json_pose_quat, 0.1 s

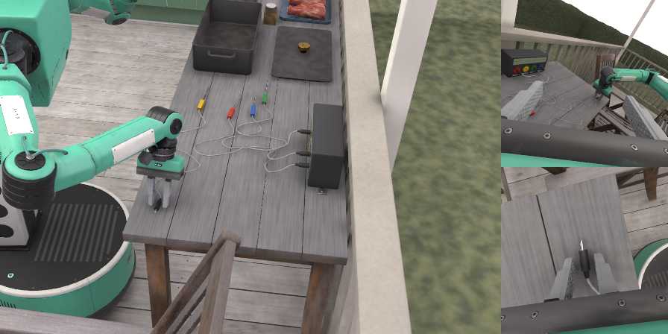R 451 -415 16, -8 -34 -94, -98 19 1, 27. L 453 177 329, 37 -93 -8, -89 -38 25, 110. Base. Camera 598 -1526 1054, 6 77 -64, 100 -3 5
{"right": {"position": [0.451, -0.415, 0.016], "rotation": [0.141, 0.627, -0.759, 0.110], "gripper": 0.027}, "left": {"position": [0.453, 0.177, 0.329], "rotation": [0.447, 0.656, -0.333, 0.509], "gripper": 0.110}, "base": [0.000, 0.000, 0.000]}

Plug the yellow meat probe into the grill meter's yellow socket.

{"right": {"gripper": 0.000}, "left": {"position": [0.453, 0.177, 0.328], "rotation": [0.447, 0.656, -0.334, 0.509]}}
